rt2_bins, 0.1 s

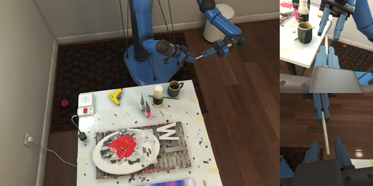R 477 -258 902, 57 59 -57, 79 -59 18, 34. L 525 -195 903, -56 -80 -24, -82 57 0, 5. Camera 772 -1049 1886, -34 37 -86, 78 62 -5

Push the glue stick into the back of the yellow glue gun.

0 123 120 130 128 131 123 135 128 128 128 128 128 128 255
